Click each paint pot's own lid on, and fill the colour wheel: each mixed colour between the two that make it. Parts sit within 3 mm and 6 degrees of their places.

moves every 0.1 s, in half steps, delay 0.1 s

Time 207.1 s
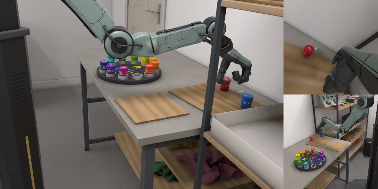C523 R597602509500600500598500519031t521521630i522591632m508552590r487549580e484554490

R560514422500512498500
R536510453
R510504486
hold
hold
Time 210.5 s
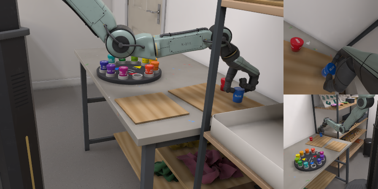C523 R592603508501600500598499518021t522528629i523583630m508552582r487549573e480558489

R415472562500492502500m500500496r500501497
R415474562501492502500
R415478562501492502500m500501497r500501497
R415478564500492502500
R413480566500492502500
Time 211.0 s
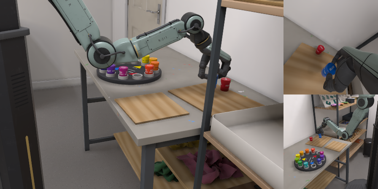C523 R571596523501600500597499525021t522528629i523584631m508553577r487550569e463568493

R413482564500492502500m500502499r500501498
R413484564501490502500
R413486564501490502500
R413488564500492502500
R413490566500492502500
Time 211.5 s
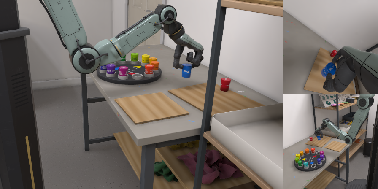C523 R544592542501600499594499533022t522528629i523584631m508554576r487551567e448573496

R415490566501492502500
R413492566501492502500
R413494564500492502500
R413494566500492502500
R413496566501490502500
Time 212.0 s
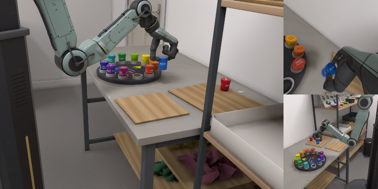C523 R522590557501600499592499539022t522528629i523584631m508554576r487551567e436576497

R413496564501490502500
R413496564500492502500
R413498564500492502500
R413500564501492502500
R413500564501492502500
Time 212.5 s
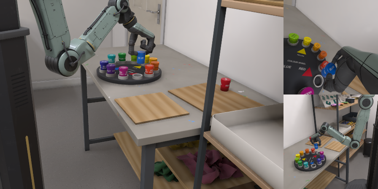C523 R497589574501600500589500546022t522528629i523584631m508554576r487551567e429577498

R415498564502492500500
R413500564500492500500
R413502564500490502500
R415504564501490502500
R415508564501492502500
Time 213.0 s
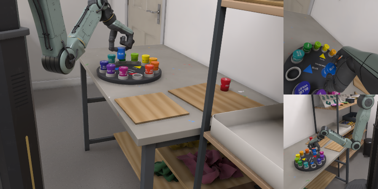C523 R473590592501600500585499553022t522528629i523584631m508554576r487551567e425576502

R415516562500492502500
R426536554500492502500
R441556542502492500500
R468542523
R490516506501498502500
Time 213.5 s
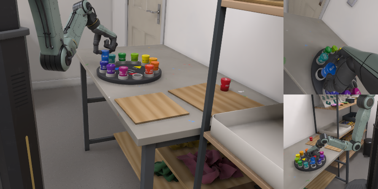C523 R455599604501600499581499558022t522528629i523584631m508554576r487551567e421576505

hold
hold
hold
hold
R502516500
R502534500
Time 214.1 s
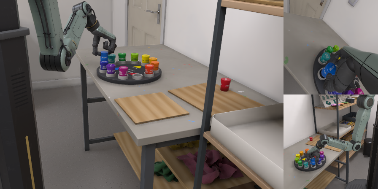C523 R455600604500600500581500559022t522528629i523584631m508554576r487551567e421576504

R502536499
R500526500
R499516498
hold
hold
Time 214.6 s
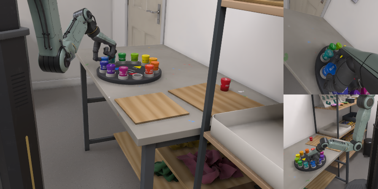C523 R455607604500600500581500559022t522528629i523584631m508554576r487551567e421577502

R500500500
Rt501506498i501491497
Rt500502499i500497499
Rt500499500i500500501
Ri500501500
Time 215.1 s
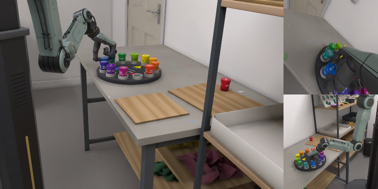C523 R455607604500600500581500559023t523528629i522585631m508554576r487551567e421577502

Rt499499500
Rt499499500
Rt499497500i500502500
Rt498493503i499507501m500499504r500499504
Rt499494503m500498508r500498507
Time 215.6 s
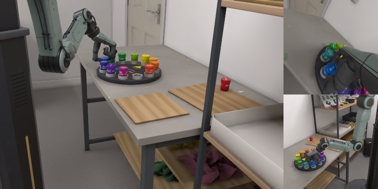C523 R455607604500600500581500559031t521521631i522590632m508554578r487550569e421577502

Rt500498501i499503501m500498509r500497508
R500498500m500499508r500499507
R500486500t501502499i500499500m500500505r500500505
R507472497m500500503
R536460486r500500502
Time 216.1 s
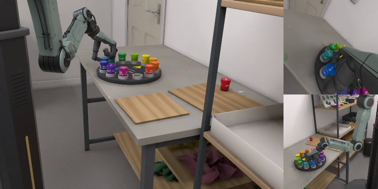C523 R455604604500600500581500559031t522521631i521591632m508552588r487549578e421576503

R569454471m500500501
R587464461
R596478459
R598488457500502498500
R598492457
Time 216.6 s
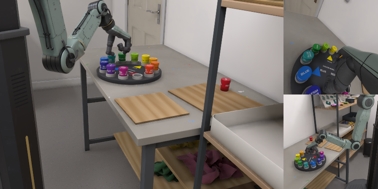C523 R479596594500600500581500558031t522522631i521591632m508552589r487548579e426576502

R598496457
R600498458
R600498458
R599500456
R598500457
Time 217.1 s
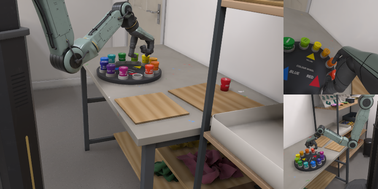C523 R507595583500600500581500558031t522522631i521591632m508552589r487548579e435575503

R598502457500502500500
R598502457
R598504457499502498500
R598504457
R598504457
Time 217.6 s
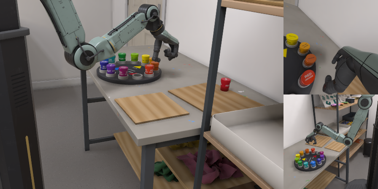C523 R535596572500600500582501557031t522522631i521591632m508552589r487548579e448572505

R598504457500502498500
R598506457
R598508457
R598508457
R598508457
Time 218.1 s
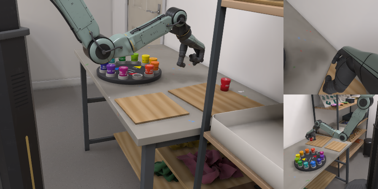C523 R566598559499600500582501557031t522522631i521591632m508552589r487548579e466564505

R598510457500502498500
R598512459
R596512461
R582514464
R571516469
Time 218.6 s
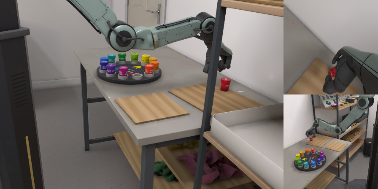C523 R589602549499600500583501556031t522522631i521591632m508552589r487548579e485551503

R559514477
R533508489
hold
hold
hold
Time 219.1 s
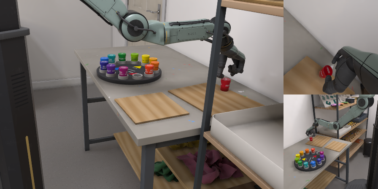C523 R598604546500600500583500556031t522522631i521591632m508552589r487548579e492544503

hold
R500504500
R500518500
R500532500
R500530500
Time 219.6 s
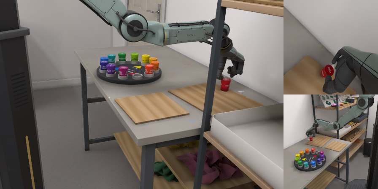C523 R597608546500600500583500556031t522522631i521591632m508552589r487548579e492544503

R500520500
hold
hold
hold
hold
Rt500501498i500498498
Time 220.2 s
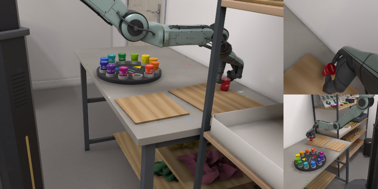C523 R598610546500600500583500556029t522522630i522590631m508552589r487548579e492544503

Rt501505498i501495498
Ri501495499
Ri500495500
Ri501495500
Rt499498501i500499500
Rt499503500i500496498m500500498r500500498
